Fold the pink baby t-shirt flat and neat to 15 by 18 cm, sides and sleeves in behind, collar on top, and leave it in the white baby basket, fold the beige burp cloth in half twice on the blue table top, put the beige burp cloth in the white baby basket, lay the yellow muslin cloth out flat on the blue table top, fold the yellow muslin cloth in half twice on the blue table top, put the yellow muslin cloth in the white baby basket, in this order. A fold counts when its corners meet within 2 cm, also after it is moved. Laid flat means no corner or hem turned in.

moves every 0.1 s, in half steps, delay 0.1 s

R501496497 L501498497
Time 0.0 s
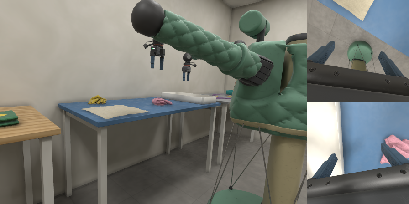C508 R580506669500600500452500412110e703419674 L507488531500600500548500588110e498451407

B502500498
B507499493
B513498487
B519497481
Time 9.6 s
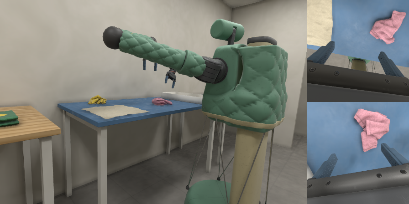C508 R539520677485592463435463434110e673475718 L494488605500600500572500570110e449451489

R479488497514500493500e454460497
R480488496514500493500e449462495
R483490497516500492500e455462495
R484488499516502492500e455462493
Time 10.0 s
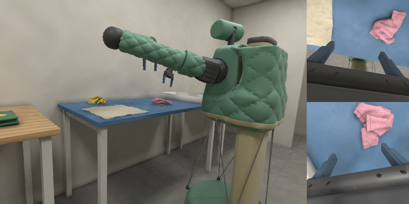C508 R534518677490596474433475430110e665465716 L494489605500600500572500570110e449451489

R487488500514502493500e456466492
R487488502513502494500e463464491
R490488502513502494500e464466490
R491486504513502496500e467472491
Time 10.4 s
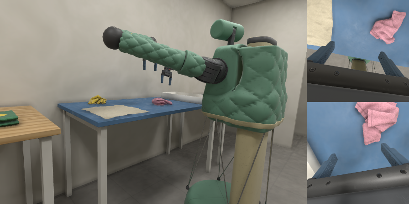C508 R532516678494598483431484429110e658456714 L494488605500600500572500570110e449451488

R493488503512502497500e469472490
R493488503512500497500e469474490
R495490504510500498500e473476491
R495490503509502496500e473476491
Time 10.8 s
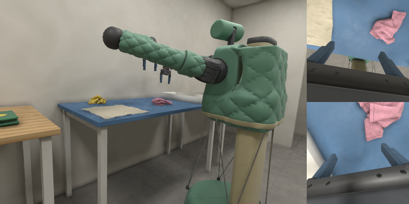C508 R530514679497600491430492429110e654449712 L494488605500600500572500570110e449451488

R497490504507502497500e474484492
R497490504508502498500e480488494
R497490504508502498500e480488494
R499490503e480490494
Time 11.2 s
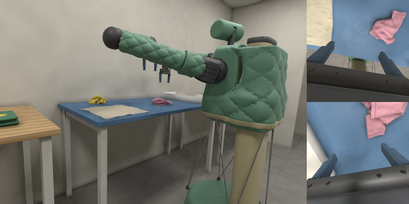C508 R528513679499600497429498430110e652444710 L494488605500600500572500570110e449451488

R501492502504500498500
R501494502504500498500
R501496502
hold
